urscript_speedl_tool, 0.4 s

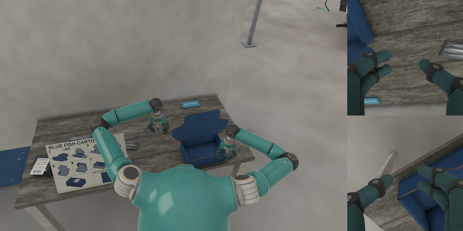R 323 1096 799, 0 100 0, -97 0 25, 36, tips 0 -27 145, 12 26 147, -12 26 147. L -72 982 901, 3 99 13, -100 3 -2, 39, tips 0 29 145, 12 -28 146, -12 -27 146. Base. Camera 1236, 1 69 73, 100 -2 0

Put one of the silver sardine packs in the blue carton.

speedl(in_tool([0.000, 0.000, 0.000, 0.00, 0.00, 0.00]), a=5) # right
rq_move(183) # right
set_thumb([0.000, 0.000, 0.000]) # right
set_index([0.000, 0.000, 0.000]) # right
set_middle([0.000, 0.000, 0.000]) # right
speedl(in_tool([0.000, 0.000, 0.000, 0.00, 0.00, 0.00]), a=5) # left
rq_move(175) # left
set_thumb([0.000, 0.000, 0.000]) # left
set_index([0.000, 0.000, 0.000]) # left
set_middle([0.000, 0.000, 0.000]) # left
set_base([0.022, 0.162, -0.218])
